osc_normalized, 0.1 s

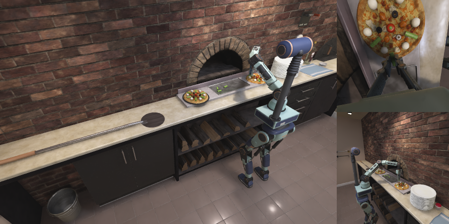R 570 -189 88, -1 0 -100, -99 -11 1, 14. Base. Camera -863 1353 1030, 75 -28 -60, -38 -92 -5

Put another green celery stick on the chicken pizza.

[-0.004, -0.146, 0.001, 0.002, 0.001, -0.018, 0.82, 0.000, 0.000, 0.000]
